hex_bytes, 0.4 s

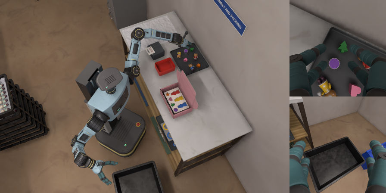R -263 1582 248, 79 53 -30, -23 -20 -95, 112, tips 19 -66 131, 19 66 131, -19 66 131, -19 -66 131. L 314 1626 1310, 53 78 34, 69 -18 -70, 41, tips 19 29 131, 19 -28 131, -19 -28 131, -19 28 131. Base. Camera 2519, -3 89 45, 100 3 0

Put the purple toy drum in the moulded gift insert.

8008008008008008000008008008008008008008008008008008008007AC7E6877800800800A28800800800800800800800800800800800800800800800
